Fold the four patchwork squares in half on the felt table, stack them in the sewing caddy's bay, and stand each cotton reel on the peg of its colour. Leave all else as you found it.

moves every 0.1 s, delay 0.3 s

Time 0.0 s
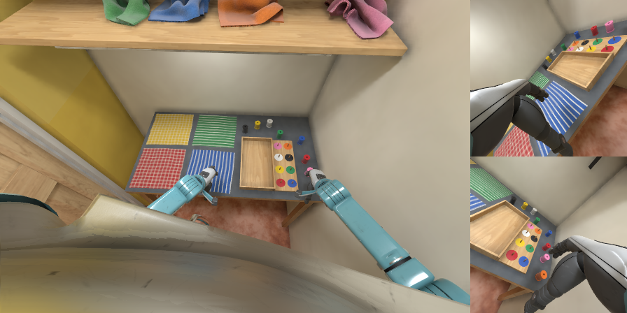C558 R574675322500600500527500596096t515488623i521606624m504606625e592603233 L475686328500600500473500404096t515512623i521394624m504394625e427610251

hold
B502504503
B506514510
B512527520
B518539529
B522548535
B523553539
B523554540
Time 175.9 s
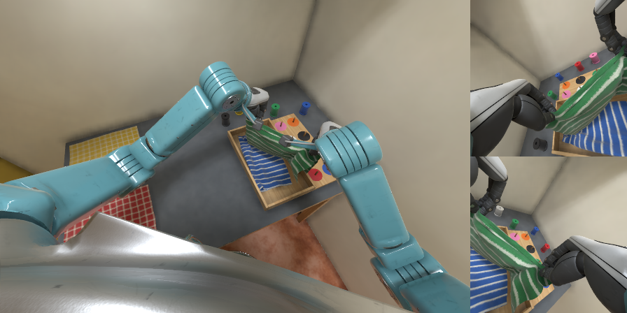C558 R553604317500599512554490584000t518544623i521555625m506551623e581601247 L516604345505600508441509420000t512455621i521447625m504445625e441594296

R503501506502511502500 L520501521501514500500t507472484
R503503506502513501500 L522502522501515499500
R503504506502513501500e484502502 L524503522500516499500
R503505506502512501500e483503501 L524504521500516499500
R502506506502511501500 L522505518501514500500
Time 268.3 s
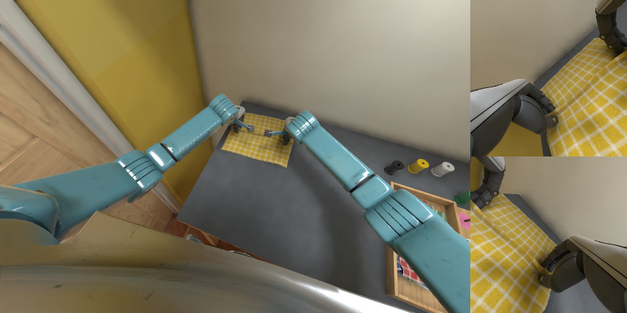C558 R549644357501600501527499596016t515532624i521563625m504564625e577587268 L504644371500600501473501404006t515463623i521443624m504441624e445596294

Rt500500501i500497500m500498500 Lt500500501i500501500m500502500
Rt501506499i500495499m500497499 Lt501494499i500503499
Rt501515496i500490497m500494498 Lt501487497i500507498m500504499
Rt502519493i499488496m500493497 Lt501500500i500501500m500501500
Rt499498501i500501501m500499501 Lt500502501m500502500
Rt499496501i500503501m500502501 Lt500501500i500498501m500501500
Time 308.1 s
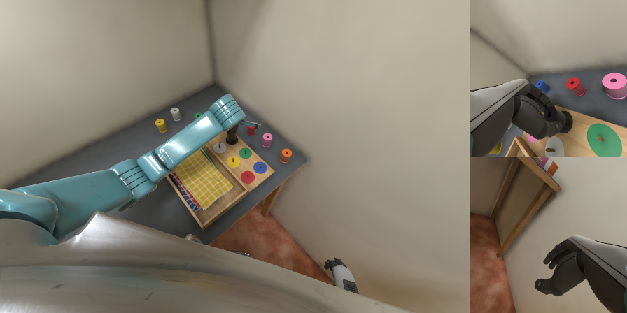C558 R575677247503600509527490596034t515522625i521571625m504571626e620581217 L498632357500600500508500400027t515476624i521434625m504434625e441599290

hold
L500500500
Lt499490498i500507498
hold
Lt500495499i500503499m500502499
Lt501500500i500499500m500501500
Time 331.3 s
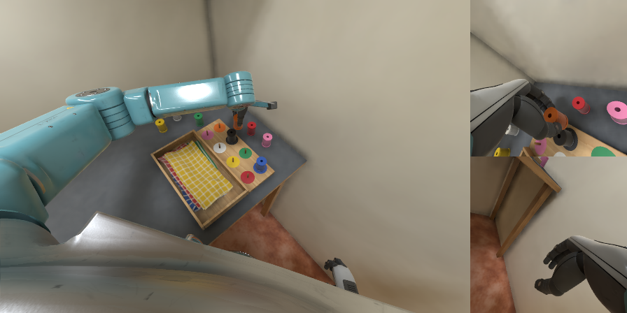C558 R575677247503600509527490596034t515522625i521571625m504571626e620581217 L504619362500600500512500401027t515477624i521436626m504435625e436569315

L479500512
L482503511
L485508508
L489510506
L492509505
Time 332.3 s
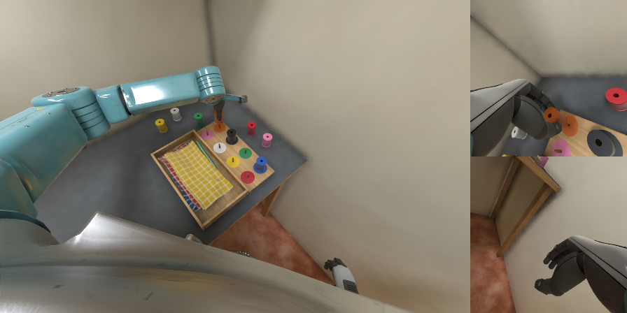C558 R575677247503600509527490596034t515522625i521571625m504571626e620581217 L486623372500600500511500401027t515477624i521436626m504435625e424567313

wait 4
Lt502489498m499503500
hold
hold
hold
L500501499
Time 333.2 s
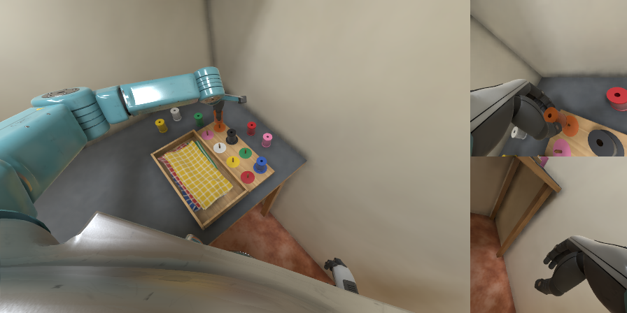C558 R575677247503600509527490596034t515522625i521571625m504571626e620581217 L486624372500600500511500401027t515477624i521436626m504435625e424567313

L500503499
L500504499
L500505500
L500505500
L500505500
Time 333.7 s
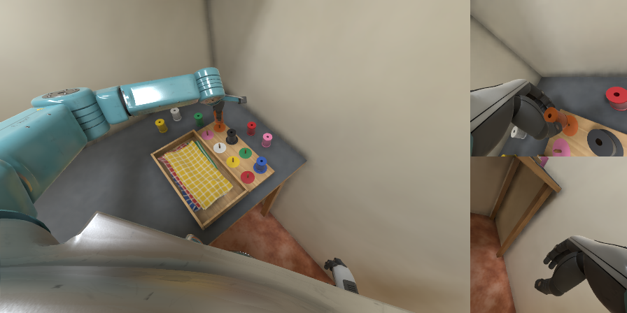C558 R575677247503600509527490596034t515522625i521571625m504571626e620581217 L486624372500600500511500401027t515477624i521436626m503435626e424568313

L500506500
L500506500
L500507500
L500507500
L500508500
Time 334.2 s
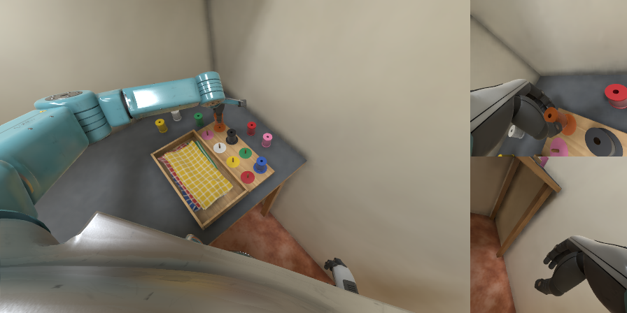C558 R575677247503600509527490596034t515522625i521571625m504571626e620581217 L486627372500600500511500401027t515477624i521436626m503435626e424569313

L500508500
L500508500
L500506500t500489498m501502499
L500505500
L500504500
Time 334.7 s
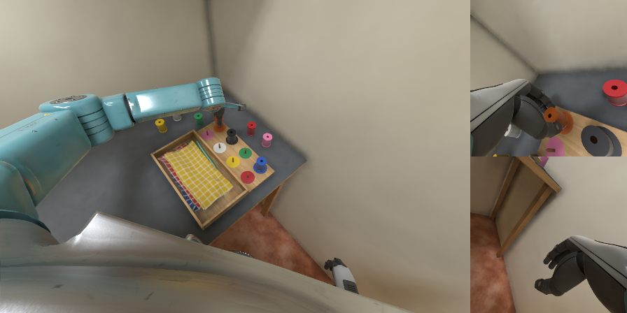C558 R575677247503600509527490596034t515522625i521571625m504571626e620581217 L486631372500600500511500401027t515477624i521436626m503435626e425570312

L500503500
hold
hold
hold
Lt501494499i500504499m500502499
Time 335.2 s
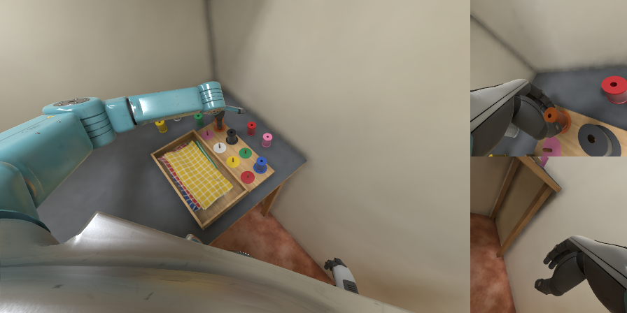C558 R575677247503600509527490596034t515522625i521571625m504571626e620581217 L486633372500600500511500401027t514477624i521436626m504435626e425572312

Lt501500500i500501500m500501500
Lt500501500i500499500m500499500
Lt500502500i500498500m500498500
Lt500502500i500497500m500497500
Lt500502500i500497500m500497500
Lt500507500i500489500m500490500
Lm500490500
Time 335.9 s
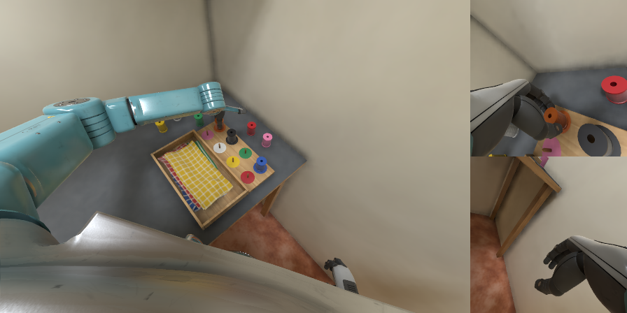C558 R575677247503600509527490596034t515522625i521571625m504571626e620581217 L486633372500600500511500401031t515479624i521434626m504433626e425572312

Lt500503500
Li500497499
Lt501499500
hold
hold
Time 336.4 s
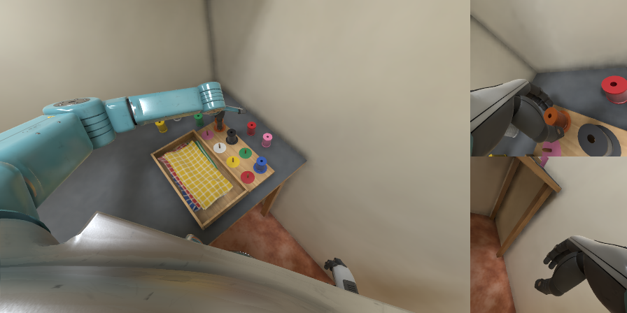C558 R575677247503600509527490596034t515522625i521571625m504571626e620581217 L486633372500600500511500401048t514485624i521422626m504422626e425572312

hold
L500497500
L500493500t500501500i500499500m500499499
L499487500
L498483501m500499500
L493480503t500501500e492488503
L487482505e488487502
L483489507
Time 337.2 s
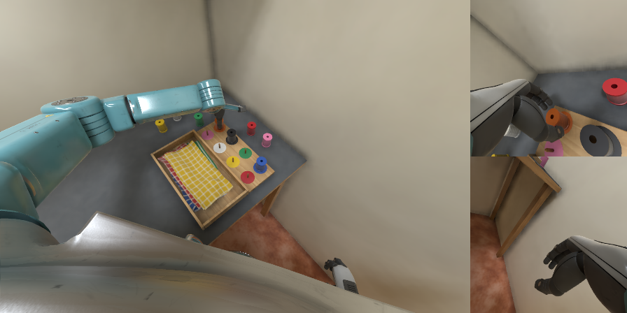C558 R575677247503600509527490596034t515522625i521571625m504571626e620581217 L486631372500600500511500401049t515485624i522422625m504421625e425571312

L481496508
L479499508
L478500508
L478500509
L479502509
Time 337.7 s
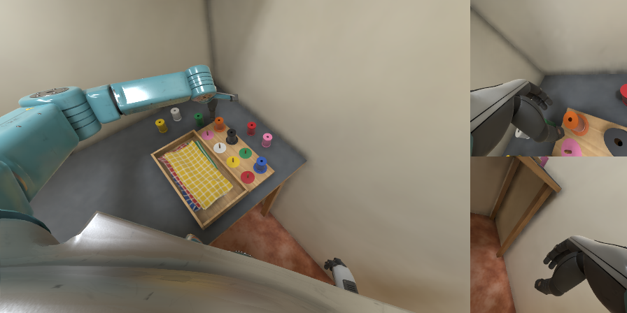C558 R575677247503600509527490596034t515522625i521571625m504571626e620582217 L479624375500600500511500401050t515486624i522421625m504421626e419566312

L481506508
L484510506
L489510504
L493508503
L496504502
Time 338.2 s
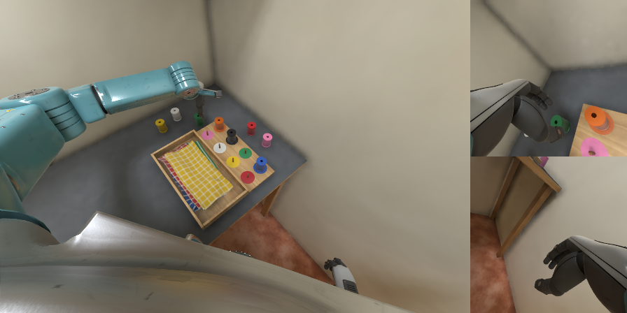C558 R575677247503600509527490596034t515522625i521571625m504571626e620582217 L468625379500600500511500401050t515486624i522421625m504421626e413565310

hold
L500500500
hold
hold
hold
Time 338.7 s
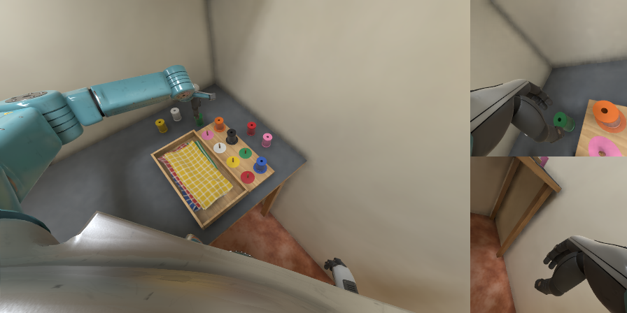C558 R575677247503600509527490596034t515522625i521571625m504571626e620582217 L465628380500600500511500401050t515486624i522421625m504421626e412566309

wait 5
L500503500
L500507500
L500511500
L500513500
L500514500
L499513500
L500511500e502501501
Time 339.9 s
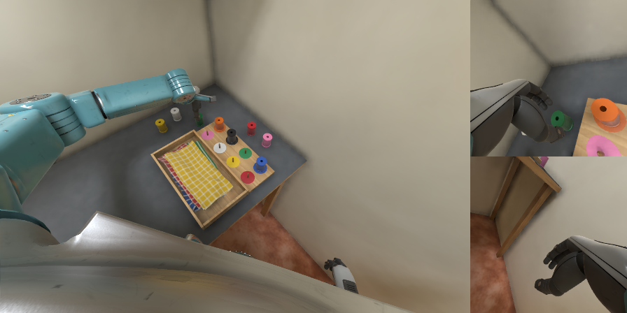C558 R575677247503600509527490596034t515522625i521571625m504571626e620582217 L465631380500600500511500401050t515486624i522421625m504421626e413567309

L500509500
hold
hold
hold
hold
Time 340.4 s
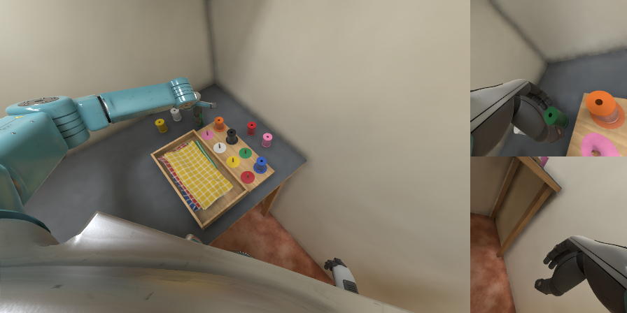C558 R575677246503600509527490596034t515522625i521571625m504571626e620581217 L465637380500600500511500401050t515486624i522421625m504421626e414569309

Lt500497500i500503500m500503500
Lt500495500i500505500m500505500
Lt500495500m500505500
Lt500495500i500504500m500505500
Lt500496500i500504500m500505500
Lt500496500i500504500m500505500
Lt500496500i500504500m500506500
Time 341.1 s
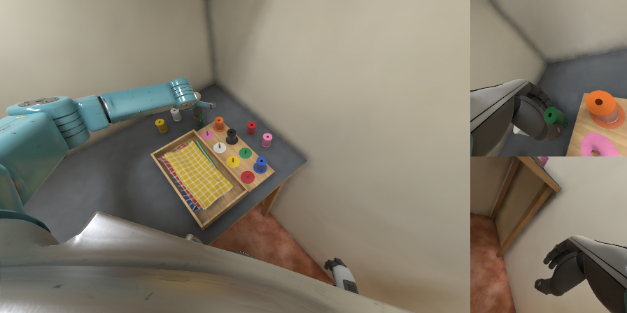C558 R575677247503600509527490596034t515522625i521571625m504571626e620581217 L465637380500600500511500401041t515481624i522426625m504425626e414569309

Lt500496500i500504500m500506500
Lt500496500i500504500m500506500
Lt499500500i500504500m500501500
Lt500497499i499500500m500501499
Lt500493498i499502499m500502498
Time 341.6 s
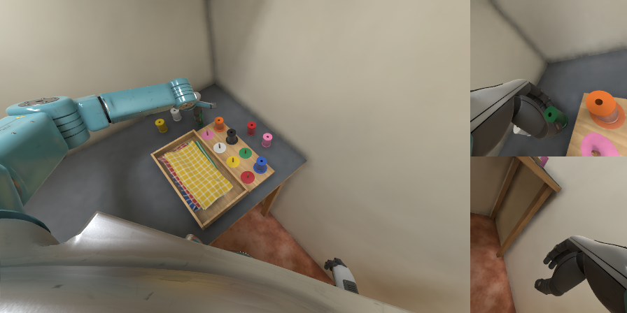C558 R575677247503600509527490596034t515522625i521571625m504571626e620581217 L465637380500600500511500401030t515477625i521431625m504433626e414569309

Lt501488498i499504499m500504499
Li500506499m501505499
hold
hold
Lm500505498
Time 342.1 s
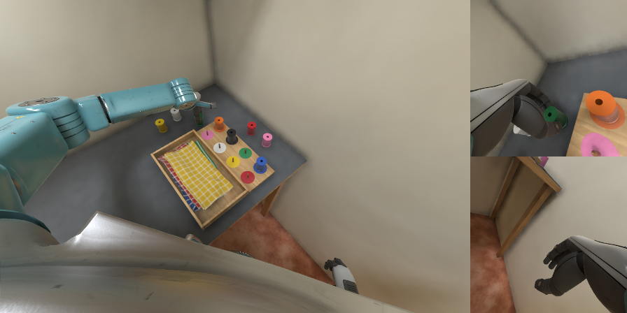C558 R575677247503600509527490596034t515522625i521571625m504571626e620581217 L465637380500600500511500401028t515475624i521432625m504433626e414569309

Lt500489497
hold
hold
L500499500
L500496500
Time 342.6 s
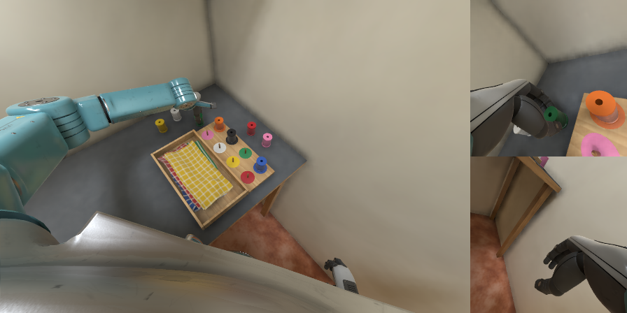C558 R575677247503600509527490596034t515522625i521571625m504571626e620581217 L465637380500600500511500401027t515475624i521432625m504434626e414569309

L500492500
L500488500
L501484499
L502480498
L505476496
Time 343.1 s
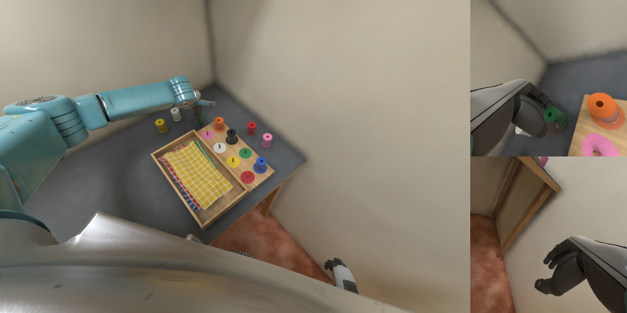C558 R575677247503600509527490596034t515522625i521571625m504571626e620581217 L465634380500600500511500401027t515475624i521432625m504434626e414568309

L508474494
L511478491
L513484488
L515491487
L517496486
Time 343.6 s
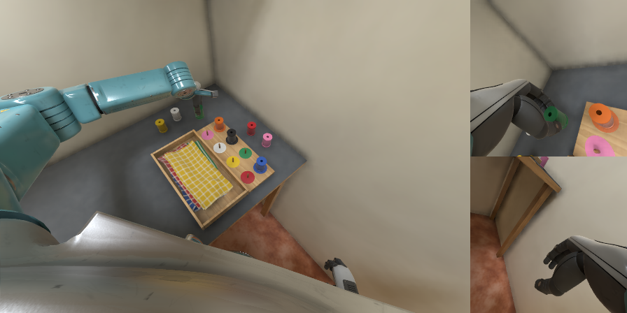C558 R575677247503600509527490596034t515522625i521571625m504571626e620581217 L467623378500600500511500401027t515475624i521432625m504434626e412565310

L518499485
L519500483e508501503
L520499482500501500500
L522499482
L523500481
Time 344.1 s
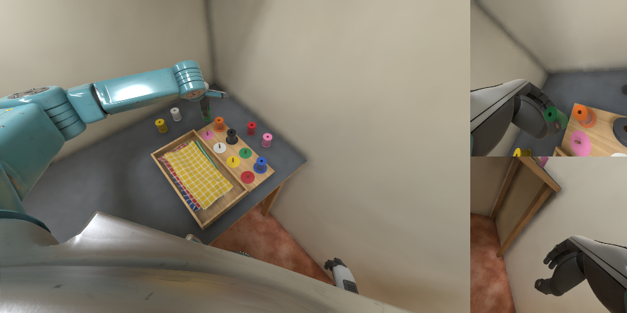C558 R575677247503600509527490596034t515522625i521571625m504571626e620581217 L476620371500600500511500401027t515475624i521432625m504434626e414565310

L523500481499501500500
L523499480
L523499480
L523500480500501500500
L523500480e517503504
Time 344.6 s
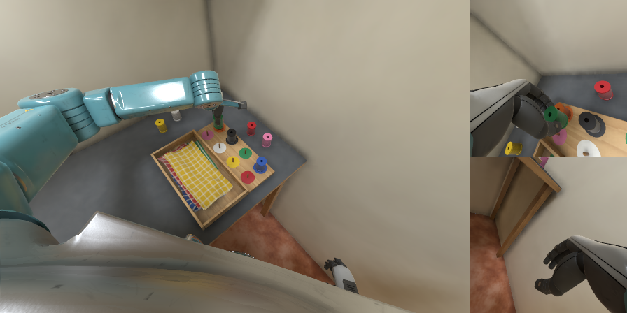C558 R575677247503600509527490596034t515522625i521571625m504571626e620581217 L487619361500600500509500400027t515475624i521432625m504434626e419567312

L523500481
L522499482
L521500482
L520501483
L517503485
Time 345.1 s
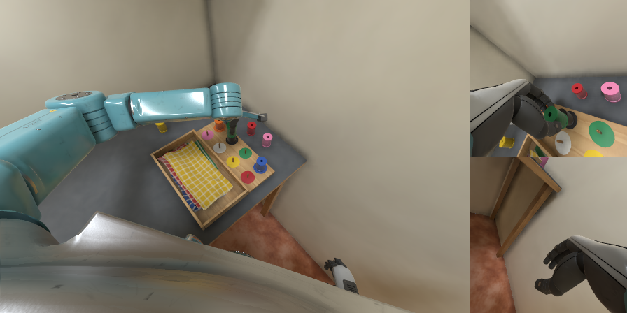C558 R575676246503600509527490596034t515522625i521571625m504571626e620581217 L499619351500600500508500400027t515475624i521432625m504434626e428569313

L514506488
L511509490
L509510492
L506507495
L504504497
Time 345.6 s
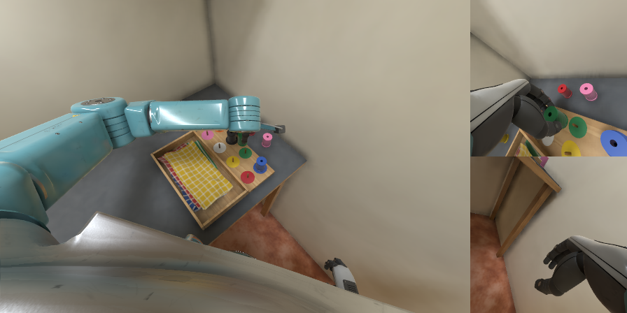C558 R575676247503600509527490596034t515522625i521571625m504571626e620581217 L508620344500600500508500400027t515475624i521432625m504434626e436573313

L501502499
hold
hold
hold
Lt500490498i500506498
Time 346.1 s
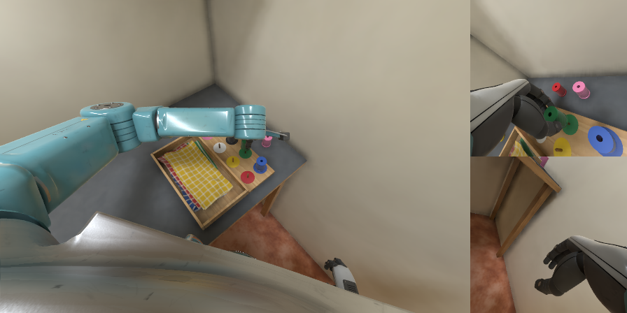C558 R575676246503600509527490596034t515522625i521571625m504571626e620581217 L511623341500600500508500400027t515475624i521432625m504434626e439575312

hold
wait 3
L501501500
L501503500
L501504500
L500504500
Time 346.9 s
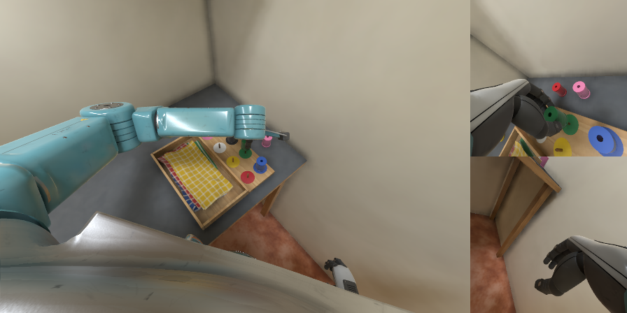C558 R575676246503600509527490596034t515522625i521571625m504571626e620581217 L511623341500600500508500400027t515475624i521433625m504434625e439575312

L500505500
L500506500
L500506500
L500506500e500499500
L500507499
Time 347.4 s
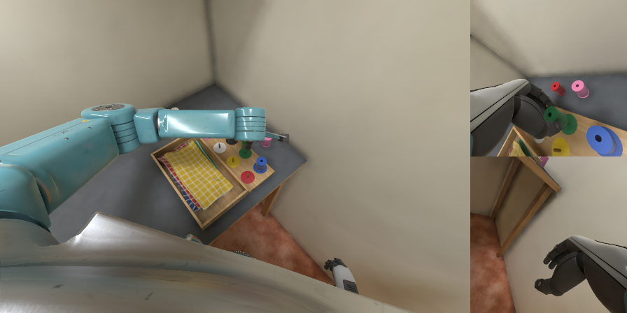C558 R575676246503600509527490596034t515522625i521571625m504571626e620581217 L511625342500600500508500400027t515475624i521433625m504434625e439575312

L500507500
L500508500
L500507500
L500507500
L500507500
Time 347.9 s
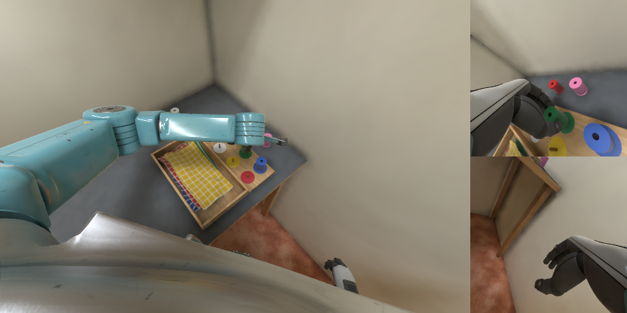C558 R575677247503600509527490596034t515522625i521571625m504571626e620581217 L511629341500600500508500400027t515475624i521433625m504434625e439576311

L500506500
L500504500
L500502500
hold
hold
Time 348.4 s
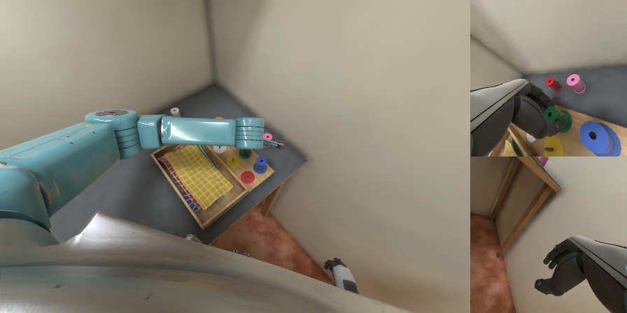C558 R575677247503600509527490596034t515522625i521571625m504571626e620581217 L511633342500600500508500400027t515475624i521433625m504434625e440578310

Lt500492499i500504499m500503499
Lt500497500i500501500m500501500
Lt500501500i500499500m500499500
Li500498500m500499500
Lt500502500i500498500m500498500
Lt500502500i500498500m500497500
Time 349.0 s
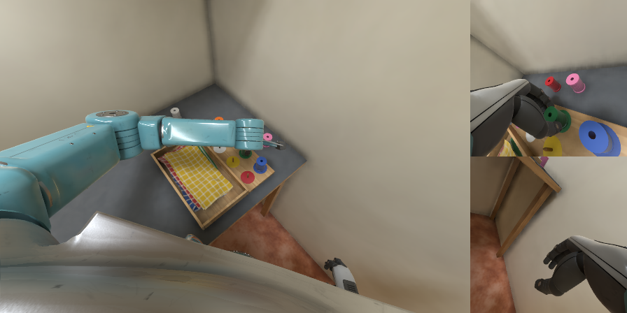C558 R575677247503600509527490596034t515522625i521571625m504571626e620581217 L511633341500600500508500400028t515476625i522433625m504434626e440578310

Lt500505500i500495500m500493500
Lt500506499i500493500m500491499
Lt500505500
Li499496500m500496500
hold
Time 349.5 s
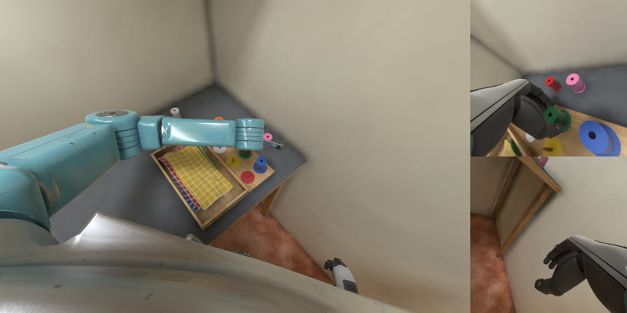C558 R575677247503600509527490596034t515522625i521571625m504571626e620581217 L511633342500600500508500400035t515479625i522429625m504429626e440578310

hold
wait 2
L500497500t500501500i500499500m500499500
L500493500i500498500
L501487500
L502482501t500501500
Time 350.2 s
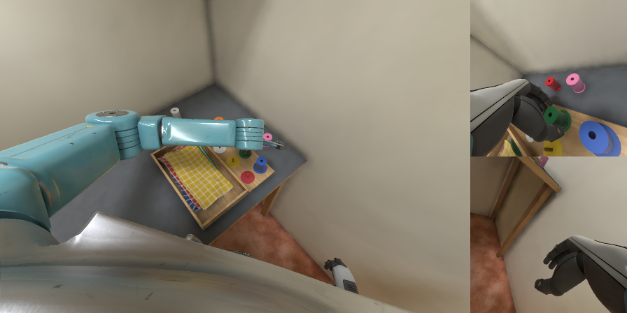C558 R575677247503600509527490596034t515522625i521571625m504571626e620581217 L511633342500600500508500400047t515484625i521423625m504422626e440578310

L507481505
L513483509
L517490511500499501500
L519496512500498500500e522493503
L520499513500496500500e525494502
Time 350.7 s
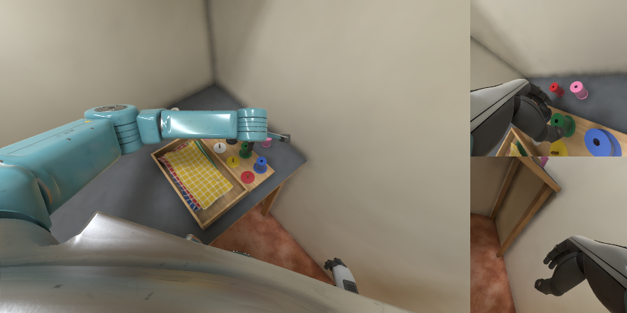C558 R576677247503600509527490596034t515522625i521571625m504571626e620581217 L513625343500600500508500400049t515485625i521421625m504421626e440576312

L520500513500495500500
L521501513501496500500
L520501513501497500500
L517506511
L515510510
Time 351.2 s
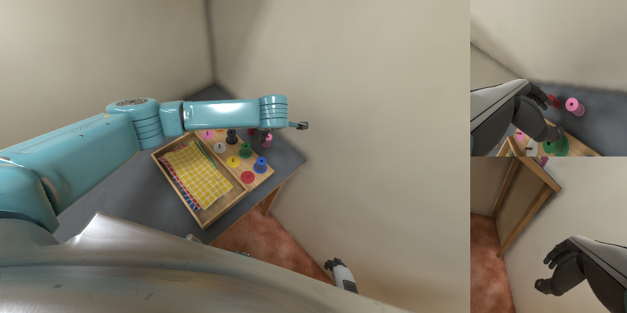C558 R575677246503600509527490596034t515522625i521571625m504571626e620582217 L523624349500600499514499401049t515485625i521421625m504421626e452573313

L511510507
L507507504
L502504502
hold
hold
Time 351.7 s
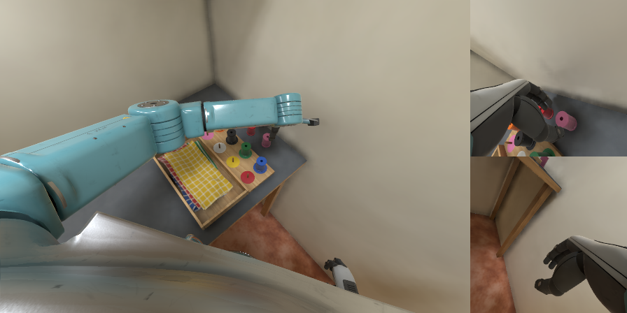C558 R575677247503600509527490596034t515522625i521571625m504571626e620581217 L530627354499600500516500401049t515485625i521421625m504421626e463572311

L500500500
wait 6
L500503500
L501507500
L501511499
L501513499
L500514500
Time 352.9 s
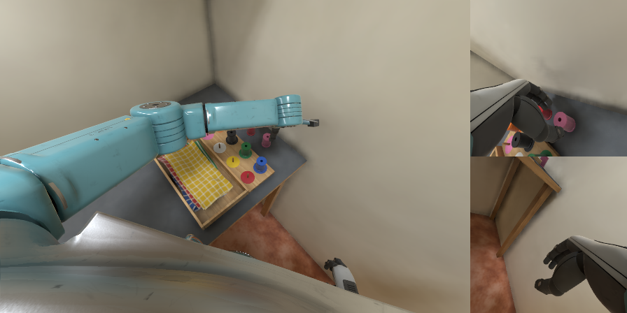C558 R575677247503600509527490596034t515522625i521571625m504571626e620581217 L531628355500600500516500401049t515485625i521421625m504421626e464572310

L500513500
L500511500
L500509500
L500505500
hold
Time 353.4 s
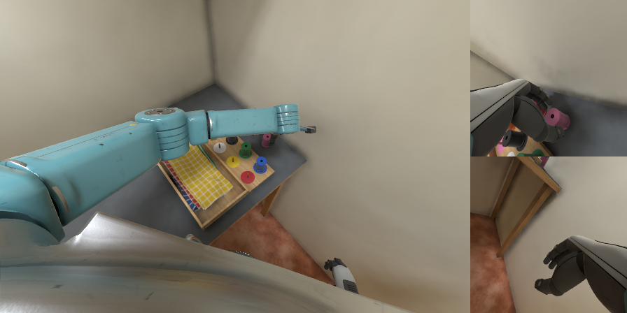C558 R575677247503600509527490596034t515522625i521571625m504571626e620581217 L531635355500600500516500401049t515485625i521421625m504421626e465575308

hold
Lt500497500i500502500m500503500
Lt500495500i500505500m500505500
Lt500494500m500505500
Lt500495500i500504500m500506500
Lt500495500i500504500m500506500
Lt500495500i500504500m500506500
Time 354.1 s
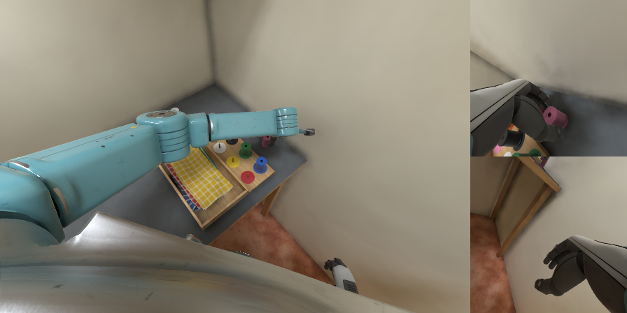C558 R575677247503600509527490596034t515522625i521571625m504571626e620581217 L531637355500600500516500401045t515483625i521423625m504424626e466576308

Lt500495500i500504501m500506500
Lt500495500i500504501m500506500
Lt500500499i500505500m500501500
Li500507499
Lt500496499i500503499m501502499
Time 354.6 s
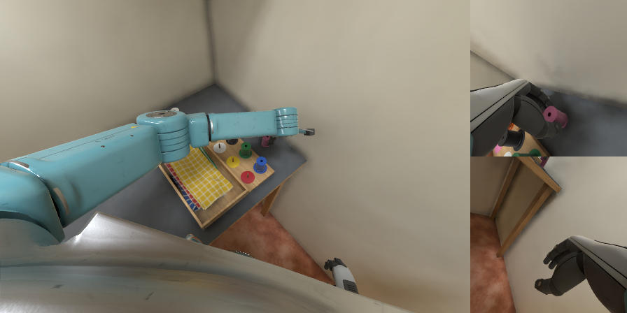C558 R575677247503600509527490596034t515522625i521571625m504571626e620581217 L531637355500600500516500401031t515476625i521429625m504432626e466576308

Lt500491499i500504499m501504499
Lt501487498i500504499m500505499
Lt501489498i500505499m500504499
hold
hold
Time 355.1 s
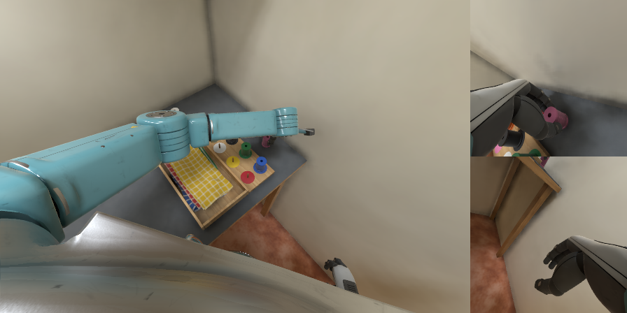C558 R575677247503600509527490596034t515522625i521571625m504571626e620581217 L531637355500600500516500401029t515477624i521433626m504434626e466576308

L500498500
L500495500
L500491500i500506498m500505498
L499487500e496493506
L498482500t501489498e495491507
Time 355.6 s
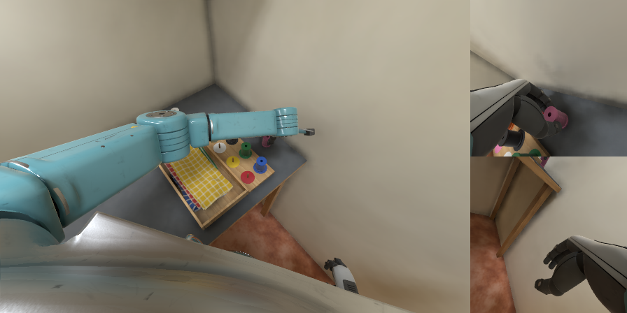C558 R575677247503600509527490596034t515522625i521571625m504571626e620581217 L531637355500600500516500401028t515476624i521433626m504434626e466576308

L496479501e493491507
L493475502e489491508
L489474502e485491509
L484479502t500488498i499507499
L481487503
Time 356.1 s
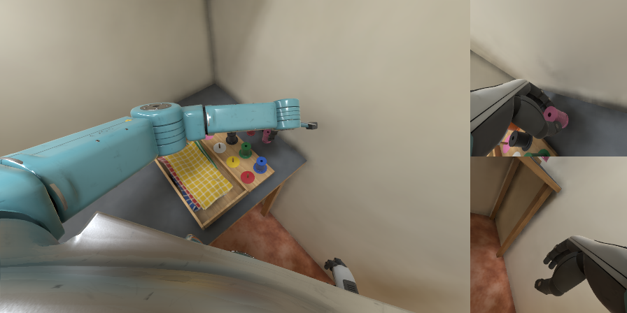C558 R575677247503600509527490596034t515522625i521571625m504571626e620581217 L530630355500600500516500401027t516476625i521433625m504434626e463573310

L479494503t500488497
L477497503499501500500
L475499503i500507498
L473499504500502500500
L472499504
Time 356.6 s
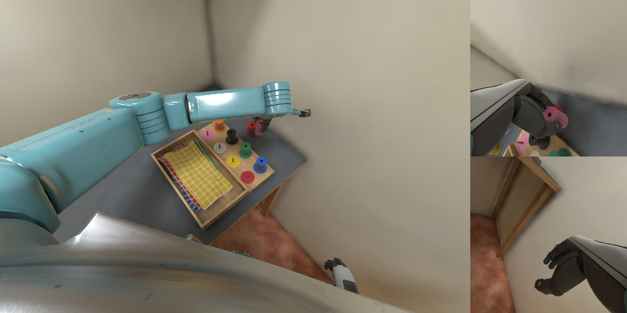C558 R575677247503600509527490596034t515522625i521571625m504571626e620581217 L522620356500600500516501401027t516476625i521433626m504434626e454570314

L471499505500502500500e470496501
L470499505500502500500e469495501
L469499505500502500500e469495499
L469500504499502500500
L469499504499502500500
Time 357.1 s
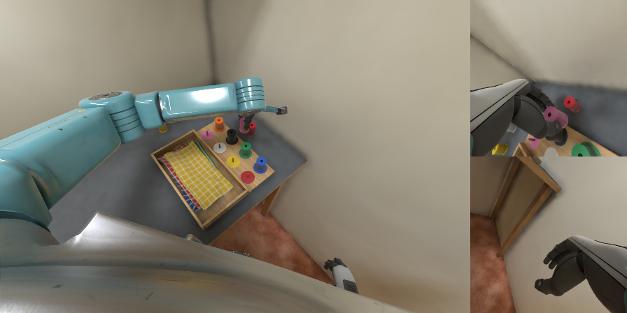C558 R576677247503600509527490596034t515522625i521571625m504571626e620581217 L508620358500600500513500401027t515476624i521433625m504434626e440570315

L469500504500502500500
L470500505
L472500505500501500500
L473500504
L476503503
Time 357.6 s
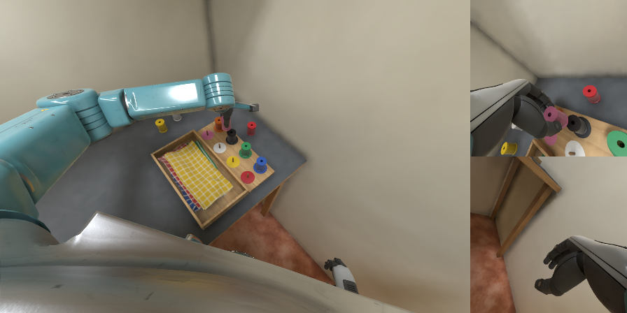C558 R575677247503600509527490596034t515522625i521571625m504571626e620581217 L492619360500600500509500400027t515476624i521433625m504434626e423568313

L480506503
L484509502e488497496
L488510502
L492508502
L495505501
